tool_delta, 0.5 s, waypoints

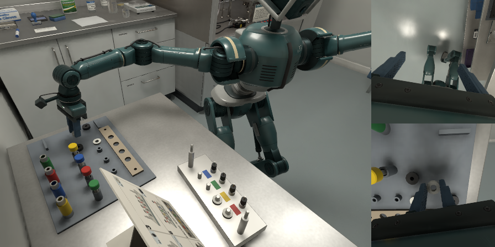R -383 551 616, -11 99 -12, -76 -1 65, 26. L 642 316 662, 0 100 0, -94 0 -35, 110. Base. Camera 606, 2 63 77, 100 -3 0

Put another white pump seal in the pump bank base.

R447306475505500470474 L500500500 B500500500
